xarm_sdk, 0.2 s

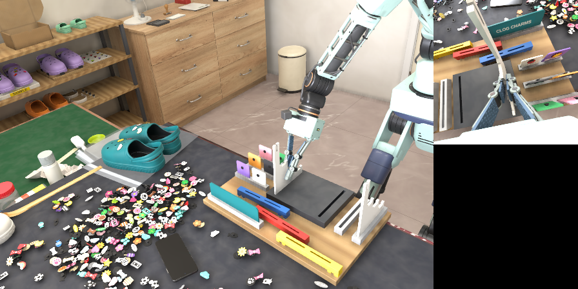R 528 -204 83, 55 0 -84, 2 -100 1, 5. Base. Camera 1229 339 771, -53 -65 -54, -72 68 -11
arm.set_servo_cartesian([528.1, -204.2, 83.1, 179.4, -33.2, 1.4])
arm.set_gripper_position(31)
base.move(0.0, 0.0, 0.0)

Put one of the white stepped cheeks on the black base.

arm.set_servo_cartesian([528.2, -203.3, 80.1, 179.6, -33.2, 1.3])
arm.set_gripper_position(0)
base.move(0.0, -0.1, 0.0)
